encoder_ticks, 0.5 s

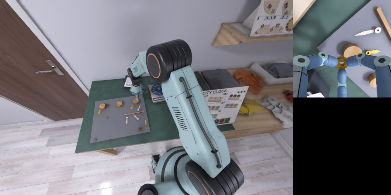R joints -22 45 89 -2 41 -90, 513 215 71, 0 1 -100, -40 92 1, 19, tips 0 -18 132, 15 8 132, -15 9 132. Torso joints 313. Base. Head -7 56. Camera 40 201 734, 56 -7 -83, -13 -99 0
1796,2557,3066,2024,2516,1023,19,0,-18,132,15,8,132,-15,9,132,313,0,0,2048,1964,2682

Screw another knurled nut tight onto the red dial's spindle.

1940,2525,3086,2038,2527,735,5,0,-18,132,12,7,131,-14,8,131,313,0,0,2048,1964,2682
